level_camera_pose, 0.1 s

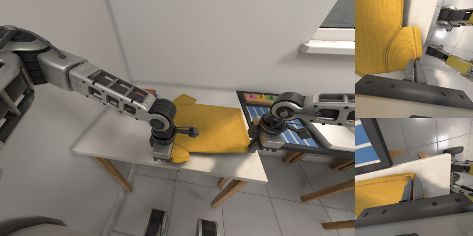R 288 404 244, 0 100 1, -16 1 -99, 5. L -36 402 209, 0 100 1, -15 1 -99, 5. Base. Camera 440, 0 70 71, 100 0 0
R572601311500600501484501401005 L491600302500600501485501401005 B500500500

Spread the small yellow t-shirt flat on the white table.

R571601307500600500484500401006 L490600298500600500485501401007
